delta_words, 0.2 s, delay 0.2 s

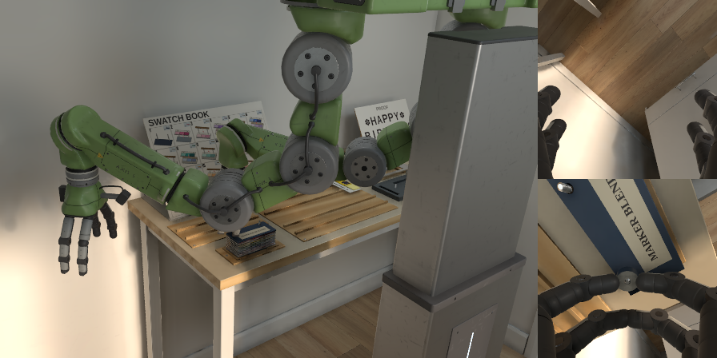R -79 659 1207, -7 100 -1, 14 0 -99, 13, tips 18 -14 130, 18 15 130, -18 6 129, -18 -5 130. L -338 567 946, 0 100 0, -13 0 -99, 126, tips 18 72 147, 18 -72 147, -18 -71 147, -18 71 147. Base. Camera 711, 2 39 92, 100 -4 0

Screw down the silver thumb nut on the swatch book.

R right 4 down 1 away 14 cw 48 close 13t500508495i500487493m500489494r500511493 L right 0t500500500i500500500m500500500r500500500 B500500500
